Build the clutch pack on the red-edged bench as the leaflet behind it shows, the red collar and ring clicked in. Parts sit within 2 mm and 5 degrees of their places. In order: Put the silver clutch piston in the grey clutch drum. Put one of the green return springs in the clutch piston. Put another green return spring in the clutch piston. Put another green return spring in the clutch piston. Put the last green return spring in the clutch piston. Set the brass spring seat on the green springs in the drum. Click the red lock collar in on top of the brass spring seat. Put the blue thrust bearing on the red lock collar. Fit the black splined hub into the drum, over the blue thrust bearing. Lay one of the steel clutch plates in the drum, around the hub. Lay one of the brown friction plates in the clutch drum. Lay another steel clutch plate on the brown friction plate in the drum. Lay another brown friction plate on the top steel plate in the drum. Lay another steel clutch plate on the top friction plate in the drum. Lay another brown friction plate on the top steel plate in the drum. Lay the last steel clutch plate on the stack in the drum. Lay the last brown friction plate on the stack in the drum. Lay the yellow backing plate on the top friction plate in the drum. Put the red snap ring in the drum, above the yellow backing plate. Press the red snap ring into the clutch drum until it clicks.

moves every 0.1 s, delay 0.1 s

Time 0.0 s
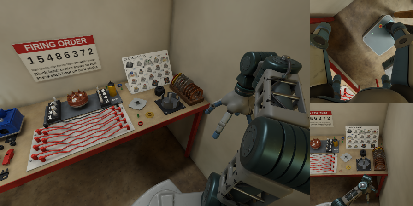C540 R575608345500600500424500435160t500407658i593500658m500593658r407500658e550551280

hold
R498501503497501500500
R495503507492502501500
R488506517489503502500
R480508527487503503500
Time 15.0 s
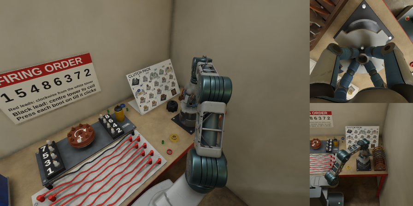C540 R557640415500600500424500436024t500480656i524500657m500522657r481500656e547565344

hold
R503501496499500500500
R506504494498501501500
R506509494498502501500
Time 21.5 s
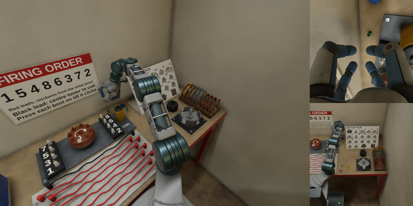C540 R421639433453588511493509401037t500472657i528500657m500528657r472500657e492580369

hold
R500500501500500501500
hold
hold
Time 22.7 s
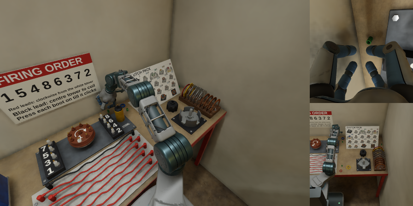C540 R413658434457589516483509402037t500472657i528500657m500528657r472500657e485586369

hold
hold
R500510504
R499520508
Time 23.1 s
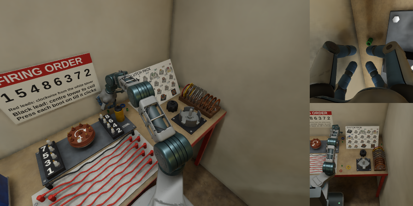C540 R413658434457589516483509402037t500472657i528500657m500528657r472500657e485587369

R499523509
R499520507
R498516504
R498512503
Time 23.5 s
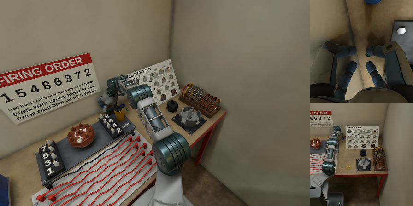C540 R413667437457589516483509402037t500472657i528500657m500528657r472500657e483592372

R499507502
hold
Ri502500501
Rt500504500i498500501m500496500r505500500
hold
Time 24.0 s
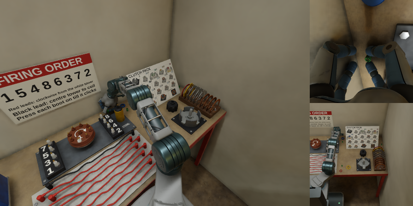C540 R413670438457589516483509402037t500472657i526500656m500528657r472500657e482594373

Ri497500501m500496500
Rt500504500i497500501m500496500r505500500
Rt500504500i496500500m500496500r504500500
Ri497500500m500496500
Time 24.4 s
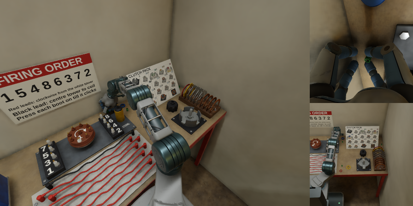C540 R413670438457589516483509402028t500476657i523500657m500524657r477500657e482594373

Rt500500499i498500499m500498499r502500499
Rt500499500
hold
hold
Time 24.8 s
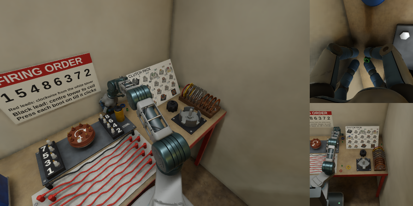C540 R413670438457589516483509402024t500478656i521500657m500522657r481500657e482594373

hold
hold
hold
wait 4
R501489497
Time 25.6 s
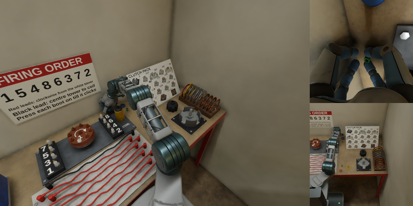C540 R413670438457589516483509402025t500478657i521500657m500522657r481500656e482594373

R503477494
R504465490
R507460488
R514457490499499500500
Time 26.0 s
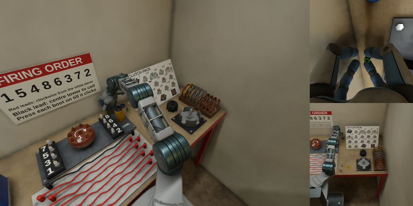C540 R414662436457589516483510402025t500478657i521500657m500522657r481500656e484588370

R525457492499498500500
R536463495500498500500
R543470496500498500500
R548478496
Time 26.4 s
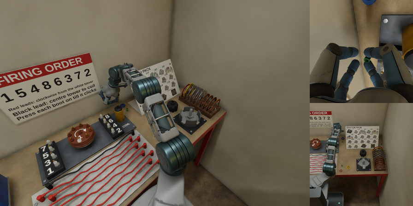C540 R423644432456589516485510402025t500478657i521500657m500522657r481500656e493578365

R552485497499499499500
R554492496499498499500
R554497496e537493491
R553502496e536495490
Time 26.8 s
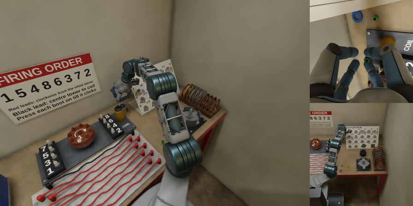C540 R444637430457589515486510401025t500478657i521500657m500522657r481500656e507571361

R554506495
R552509494
R552511495
R552514495
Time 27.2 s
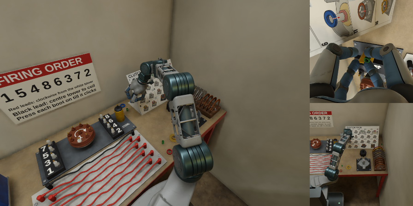C540 R467639428456589514487510401025t500478657i521500657m500522657r481500656e522569356

R551516495500501500500
R550518495
R550519494500501500500
R549521495500502500500
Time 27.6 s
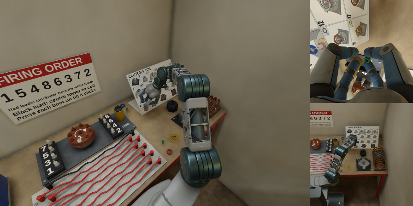C540 R489646425456589515486510401025t500478657i521500657m500522657r481500656e534568351

R548523495
R543526495500502500500
R535529496
R520527497
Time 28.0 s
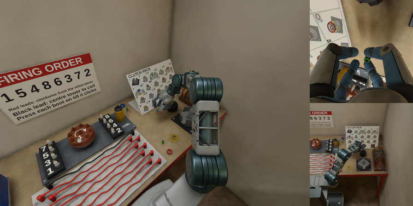C540 R509655423456588516484510402025t500478657i521500657m500522657r481500656e544570349

R506523499
R500513500
R499504500
hold
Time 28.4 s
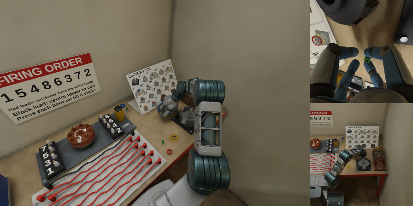C540 R514665422456588516483510402025t500478657i521500657m500522657r481500656e547573351

hold
hold
hold
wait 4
R500507499502500498500
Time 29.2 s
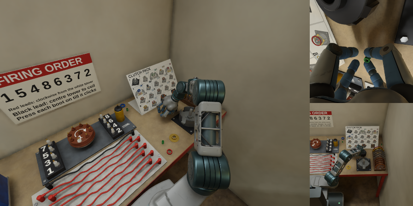C540 R514665422457589516483510402025t500478657i521500657m500522657r481500656e547573351

R500513499504500497500e498502496
R499514499504500497500e498504497
R500512499
R500508499
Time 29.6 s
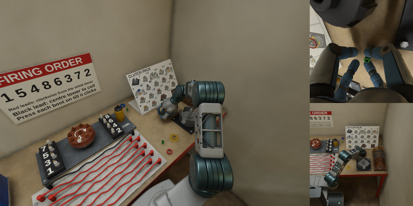C540 R513669422460589520484515402025t500478657i521500657m500522657r481500656e546573350

R500503500
hold
hold
R500500500
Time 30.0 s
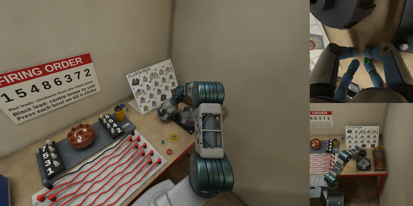C540 R514671422460589520484515402025t500478657i519500656m500522657r481500656e546574350

hold
hold
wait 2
Rt500499500r499500500
Rt500497500i504500501m500502500r496500500
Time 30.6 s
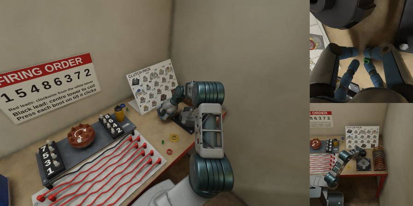C540 R514670422460589520484515402025t500478657i519500656m500522657r481500656e546574350

Rt500495500i507500501m500505500r493500501
Rt500495500i508500501m500505500r492500501
Ri509500502m500505501
Ri510500502m500502500
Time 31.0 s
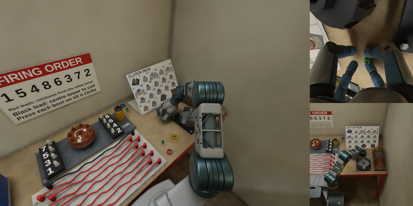C540 R514670422460589520484515402034t500473657i522500655m500526657r474500657e546574350

R500496500i510500503
R500487500i511500503
R499475500
R499464500i500500501
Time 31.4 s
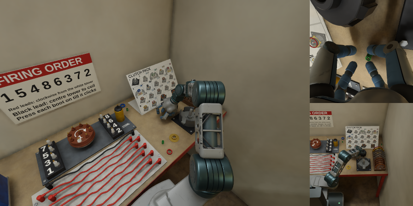C540 R514667421460589520484515402037t500472657i531500658m500528657r472500657e546573349

R500457500i497500499
R500454500i496500499
R499460500i497500499
R499470500
